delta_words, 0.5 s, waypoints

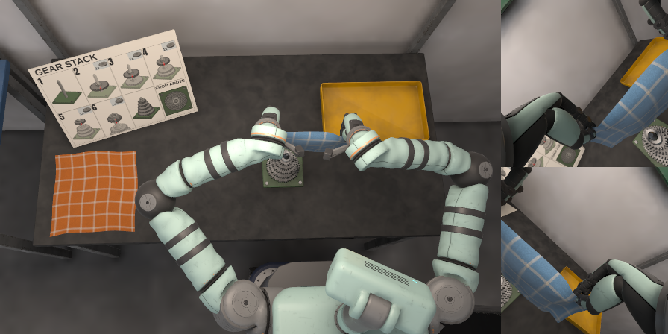R 263 1087 392, 0 100 2, 8 -2 100, 0, tips 9 34 102, 19 38 104, 4 48 103. L 72 1087 407, -1 100 2, -7 2 -100, 1, tips 12 -29 103, 18 -37 104, 4 -49 103. Base. Camera 1399, 2 96 27, 100 -2 0

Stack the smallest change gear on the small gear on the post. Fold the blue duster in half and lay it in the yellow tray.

R right 1 tipaway 0t505510497i497491495m500501500 L right 0 tipaway 0 close 1t503488496i498509496m500499500 B524389498
